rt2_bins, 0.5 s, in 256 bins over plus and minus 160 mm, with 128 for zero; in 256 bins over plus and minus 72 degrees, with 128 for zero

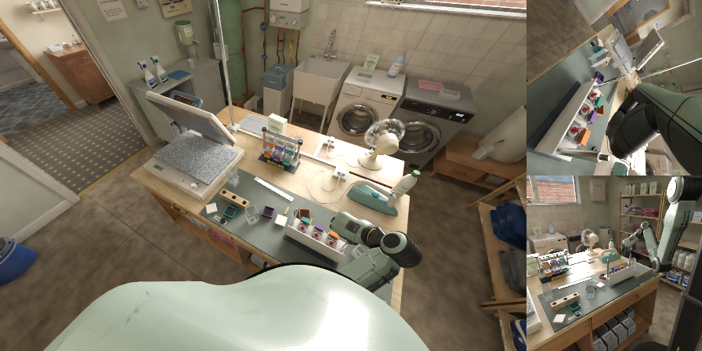R 503 -67 242, 41 -7 -91, 14 99 -1, 0, tips 34 56 102, 23 64 151, 7 53 92, -14 48 86. Base. Camera 95 40 944, 54 33 -78, 53 -85 0

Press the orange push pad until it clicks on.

0 149 125 122 128 122 128 255 127 125 127 128 125 128 129 128 127 128 128 125 128 128 128
